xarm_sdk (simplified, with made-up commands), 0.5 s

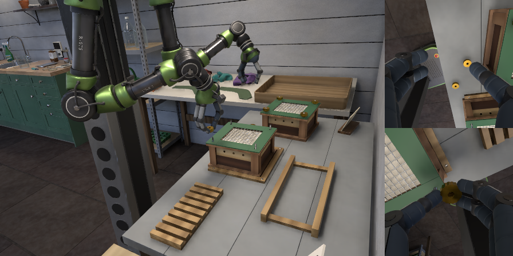R 323 -98 178, -1 -3 -100, -57 -82 4, 17, tips 0 -16 143, 12 19 146, -12 17 145. L 400 400 203, 0 0 -100, 88 -47 0, 53, tips 0 36 146, 12 -35 147, -12 -35 147. Base. Camera 564 -938 565, -31 86 -40, 95 30 -10
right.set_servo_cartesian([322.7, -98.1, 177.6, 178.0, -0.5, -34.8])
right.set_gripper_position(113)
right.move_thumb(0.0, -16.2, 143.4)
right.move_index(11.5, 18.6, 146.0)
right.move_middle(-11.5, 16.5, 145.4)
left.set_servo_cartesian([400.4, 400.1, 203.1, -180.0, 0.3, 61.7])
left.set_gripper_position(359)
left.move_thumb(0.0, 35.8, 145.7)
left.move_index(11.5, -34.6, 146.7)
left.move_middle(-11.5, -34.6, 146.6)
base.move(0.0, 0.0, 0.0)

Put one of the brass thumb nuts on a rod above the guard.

right.set_servo_cartesian([306.3, -53.6, 153.4, 178.0, 0.1, -32.3])
right.set_gripper_position(15)
right.move_thumb(0.0, -0.9, 137.5)
right.move_index(11.5, 1.4, 139.3)
right.move_middle(-11.5, 3.5, 139.9)
left.set_servo_cartesian([400.5, 400.2, 202.9, -180.0, 0.3, 61.7])
left.move_thumb(0.0, 36.1, 145.7)
left.move_index(11.5, -34.2, 146.9)
left.move_middle(-11.5, -34.9, 146.8)
base.move(-0.2, 0.1, 0.0)
